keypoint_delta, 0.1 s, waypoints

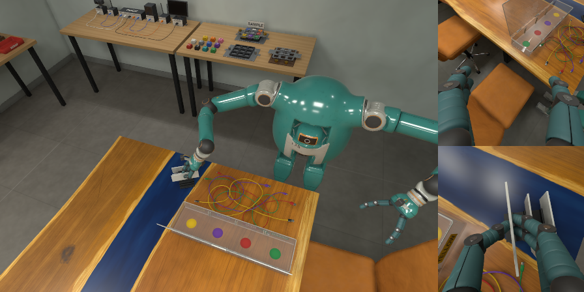R -222 1165 835, -53 84 -7, -11 1 99, 0, tips 0 -8 144, 12 7 146, -12 8 146. L 542 981 464, -67 70 -23, -31 1 95, 126, tips 0 75 145, 12 -74 147, -12 -74 147. Base. Camera 2017, -3 75 66, 100 4 0

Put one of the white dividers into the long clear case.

R501474496t500519489i500483492m500484492 L500500500 B500500500
